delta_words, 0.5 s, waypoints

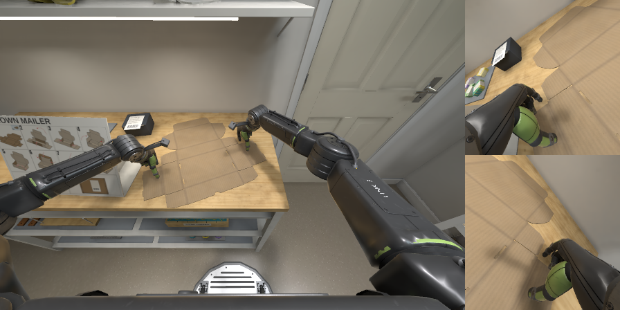R 56 543 565, 6 99 -13, -39 14 91, 49, tips 15 3 125, 15 90 125, 6 43 75, -10 40 67, -21 39 60. L -329 542 407, 6 99 -12, 38 -13 -92, 50, tips 15 -3 124, 15 -91 126, 6 -44 74, -10 -41 66, -21 -39 59. Base. Head 0 48. Camera 1424, 0 74 67, 100 0 0

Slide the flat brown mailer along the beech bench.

R down 2 near 1 tipaway 0 open 1i499501500m500500500l500500500 L down 3 close 1t500500500i501500500m500500500l500500500 B500500500
